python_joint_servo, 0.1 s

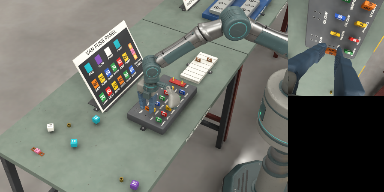R joints -20 56 71 0 54 -53, 676 232 99, 0 -1 -100, -95 30 0, 27. Torso joints 240. Base. Camera 385 1492 1346, 18 -72 -67, -97 -25 0
arm.servo_j([-0.346, 0.975, 1.231, -0.007, 0.938, -0.918])
arm.gripper.move(0.027)
torso.move(0.240)
base.move(0.000, 0.000, 0.000)

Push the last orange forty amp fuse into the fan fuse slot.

arm.servo_j([-0.348, 1.002, 1.228, -0.002, 0.906, -0.919])
arm.gripper.move(0.000)
